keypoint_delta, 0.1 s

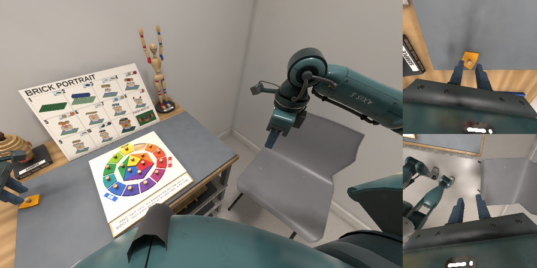R 205 327 302, 0 100 0, 51 0 86, 28. L -565 465 197, 0 100 -1, 43 -1 -90, 28. Base. Camera 532, 0 71 71, 100 0 0

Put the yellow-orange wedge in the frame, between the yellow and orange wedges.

R500500500 L500505500500500500500500500
